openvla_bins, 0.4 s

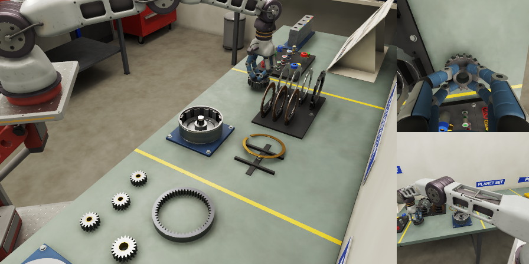R 237 -223 1235, 1 79 61, -75 -40 53, 12, tips 19 -14 145, 18 14 146, -18 16 146, -18 -16 146. Base. Camera 1524, -1 -79 -62

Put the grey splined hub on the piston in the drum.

88 139 70 129 131 129 0 128 128 128 128 128 128 128 128 128 128 128 128 128 128 128
